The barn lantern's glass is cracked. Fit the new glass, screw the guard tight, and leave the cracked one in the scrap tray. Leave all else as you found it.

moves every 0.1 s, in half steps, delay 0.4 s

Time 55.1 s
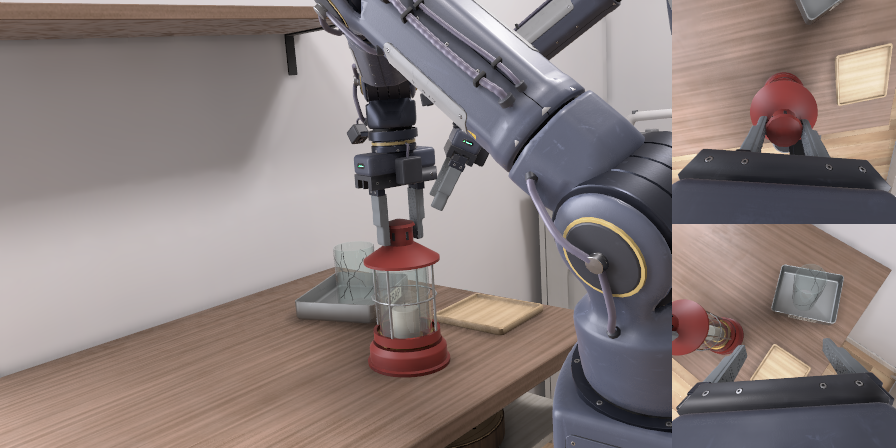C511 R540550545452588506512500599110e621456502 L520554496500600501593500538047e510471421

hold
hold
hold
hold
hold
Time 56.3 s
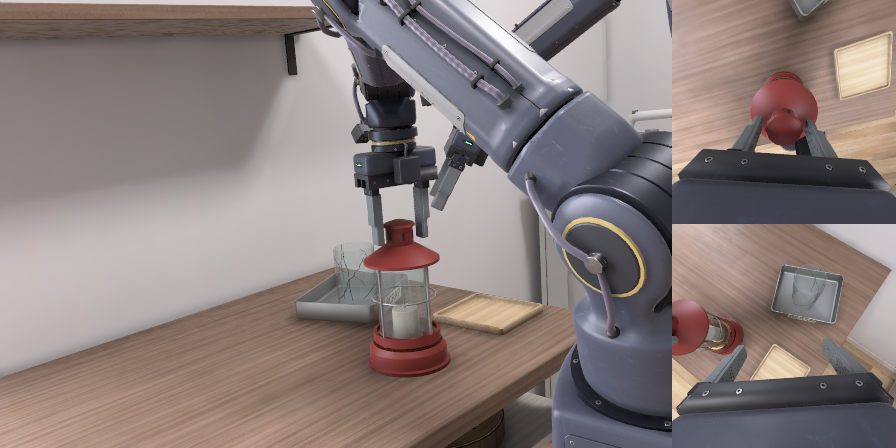C511 R540550545452588506512500599110e622456502 L520554495500600500587500549061e511471421

L502498498500390500500
L499500496500390500500
L500500498500392500500
L502500498500392500500
L502498498500390500500
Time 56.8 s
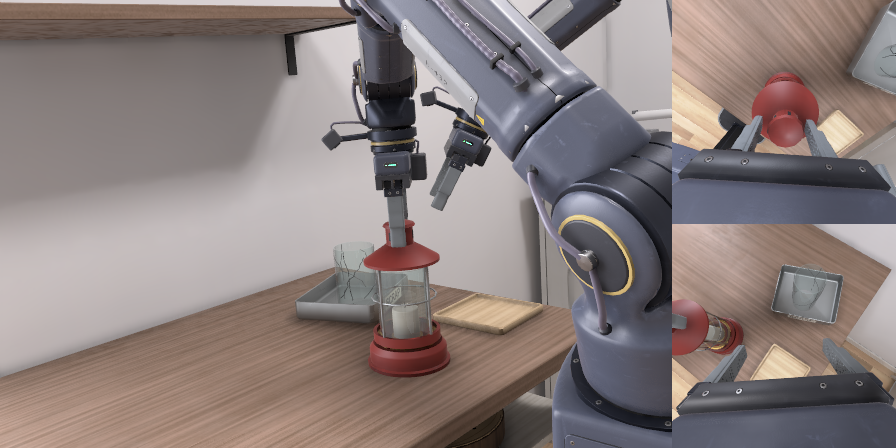C511 R540550545452588506512500599110e622456502 L520554496500600500506500600061e517466423

L500498498500388500500
L500498498500392500500
L500500498500392500500
L500500498500390500500
L500498498500392500500
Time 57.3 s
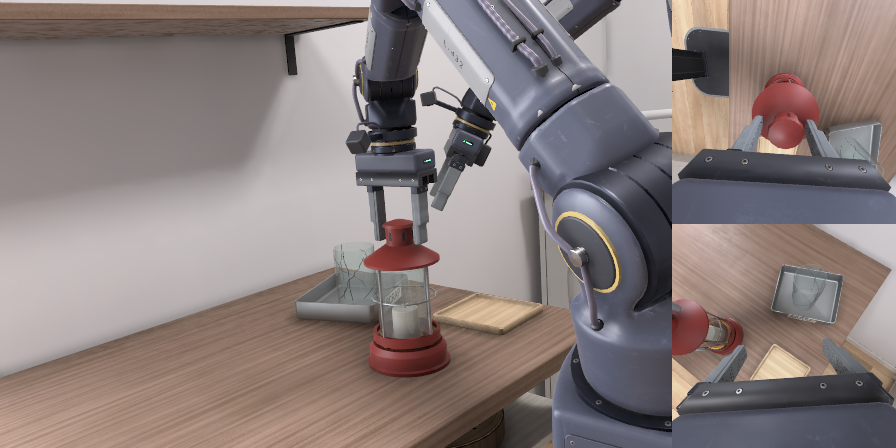C511 R540550545452588506512500599110e622456502 L520554496500600500419500558061e525463424

L500498498500390500500
L502500498500392500500
L502500498500392500500
L499498496500390500500
L499498496500392500500
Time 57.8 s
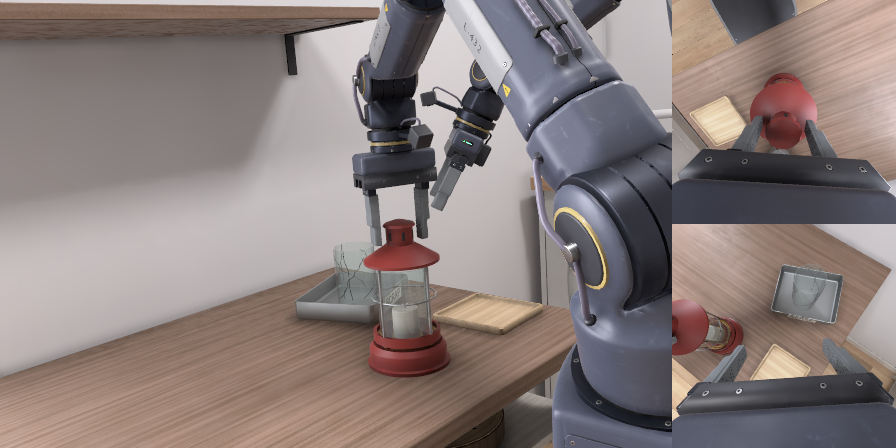C511 R540550545452588506512500599110e622456502 L520554496500600500407500462061e533460426

L500498498500390500500
L502498498500390500500
L502498498502390500500e542502517
L500500498502390500500
L500500498500392500500
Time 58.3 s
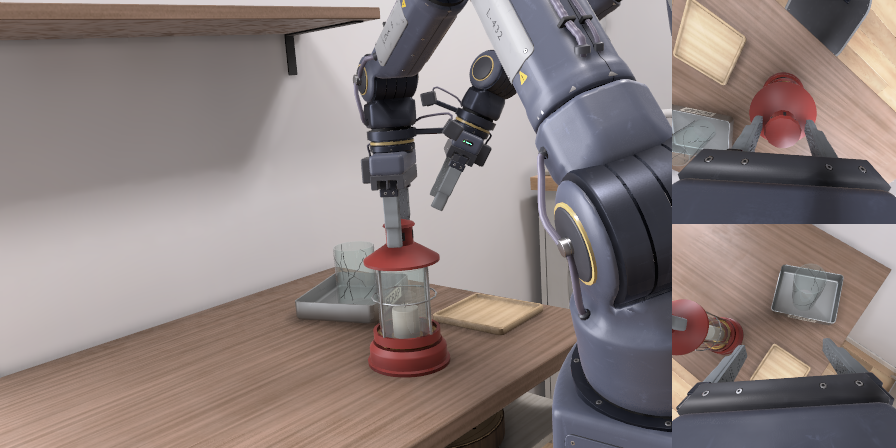C511 R540550545452588506512500599110e622456502 L519554496500600500482500402061e542459429

L499500496500390500500
L500498498500392500500
L500498498500392500500
L500498498500392500500
L501500496500400500500
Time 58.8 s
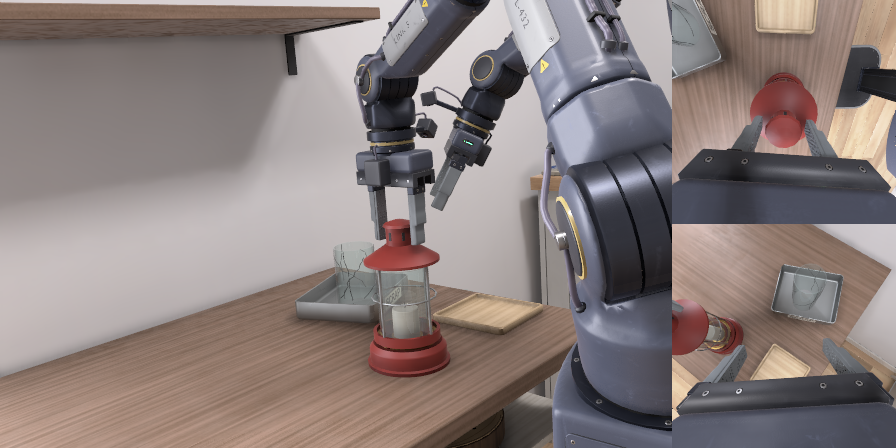C511 R540550545452588506512500599110e621455502 L520554496500600500567500426061e552460433

L501500496500436500500
L500498498500476500500
hold
L499500496500500500460
L499500496500502500460
